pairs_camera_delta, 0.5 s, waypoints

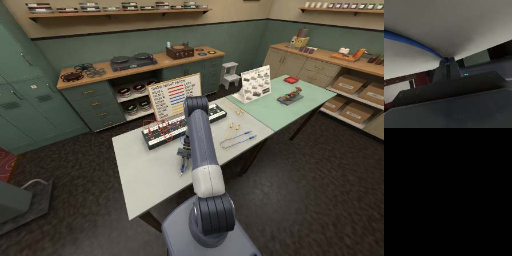R -56 254 800, -23 96 -17, 96 20 -19, 13. Base. Head -31 45. Camera 762, 0 -71 -71

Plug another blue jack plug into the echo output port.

position x=+2 y=-28 z=-15 rotation rx=+1.9 ry=-0.3 rz=+0.3 grip=-13 | base forward=+0 left=+0 turn_left=+0.0
